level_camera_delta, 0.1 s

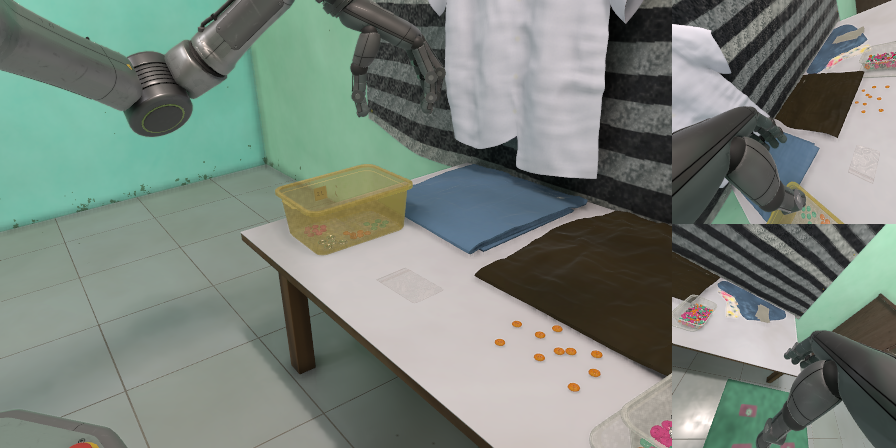R 158 113 -16, 0 100 0, 98 0 21, 114, tips 18 -13 147, 25 124 148, 5 125 149, -15 125 145, -33 123 122. L 75 204 886, -1 100 1, -100 -1 4, 81, tips 18 -6 148, 25 -105 149, 5 -105 149, -15 -106 145, -33 -110 128. Camera 454, -3 41 91, 100 8 0

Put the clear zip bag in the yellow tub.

R500500500 L500535466499521499481t500489500i500510500m500510500r500511500l500510502
